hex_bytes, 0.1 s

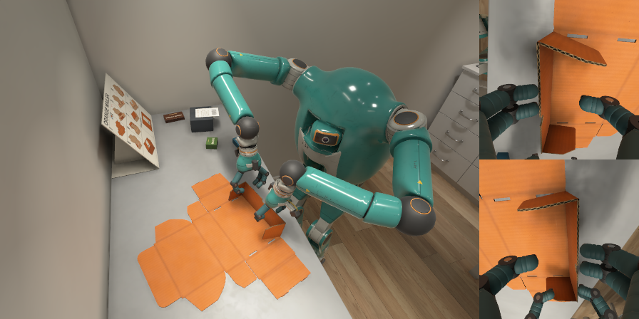R 46 735 645, 6 97 -22, 84 7 54, 46, tips 0 -32 130, 12 30 131, -12 31 131. L 108 758 560, -19 97 14, -80 -7 -60, 44, tips 0 31 129, 12 -30 130, -12 -30 130. Base. Camera 831, 1 68 74, 100 -2 0

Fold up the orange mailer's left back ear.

8337467DA8297FA952A3B8008008008008008008008008008588BB7B88107FC6E2A5E800800800800800800800800800800800800
